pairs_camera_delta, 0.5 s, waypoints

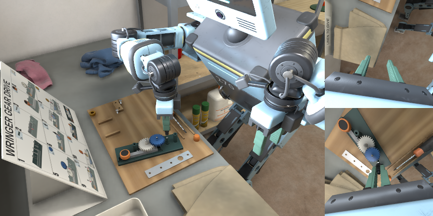R 13 54 817, 5 77 64, 5 -64 77, 10. L 239 81 577, 4 77 64, 83 -38 41, 48. Base. Camera 1466, -4 -77 -64

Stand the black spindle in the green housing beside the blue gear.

R: position x=+2 y=+8 z=+4 rotation rx=+0.0 ry=-0.2 rz=-0.1 grip=-10 | L: position x=+0 y=+0 z=+0 | base forward=+0 left=+0 turn_left=+0.0
